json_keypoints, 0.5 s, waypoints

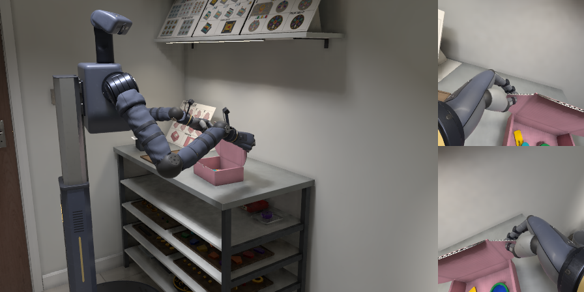R 618 -156 1034, 35 72 -60, 90 -43 1, 0, tips 15 41 124, 22 51 125, 8 55 126, -10 40 58, -21 40 53. L 593 138 1032, 46 -65 -60, -82 -57 -1, 0, tips 15 -41 124, 23 -52 125, 10 -54 126, -10 -41 58, -21 -40 52. Base. Camera -214 -1735 1457, 40 89 -23, 91 -41 0
{"right": {"points": [576.0, -242.9, 1105.7, 608.9, -151.9, 1033.9, 626.9, -160.6, 1034.0], "thumb": [14.5, 40.6, 123.9], "index": [21.8, 51.5, 125.4], "middle": [7.6, 54.9, 125.6], "ring": [-9.5, 40.4, 58.2], "little": [-21.1, 39.8, 52.8]}, "left": {"points": [537.8, 215.9, 1104.8, 584.6, 132.0, 1032.2, 601.1, 143.5, 1032.4], "thumb": [15.0, -40.6, 123.8], "index": [22.8, -51.7, 124.7], "middle": [9.6, -54.3, 126.0], "ring": [-9.5, -40.8, 57.9], "little": [-21.3, -40.0, 52.4]}, "base": [0.0, 0.0, 0.000]}

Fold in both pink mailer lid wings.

{"right": {"points": [532.0, -215.7, 1102.5, 593.7, -141.7, 1030.3, 607.6, -156.0, 1030.3], "thumb": [18.1, 65.1, 112.6], "index": [20.4, 39.7, 120.3], "middle": [4.7, 39.6, 117.8], "ring": [-10.1, 41.4, 56.9], "little": [-21.1, 40.8, 51.1]}, "left": {"points": [498.4, 181.0, 1101.5, 571.1, 118.3, 1028.7, 582.5, 134.7, 1028.7], "thumb": [18.0, -64.2, 112.9], "index": [20.7, -42.8, 120.3], "middle": [4.8, -38.0, 116.7], "ring": [-10.5, -42.0, 56.7], "little": [-21.2, -40.8, 51.5]}, "base": [0.1, 0.0, 0.000]}
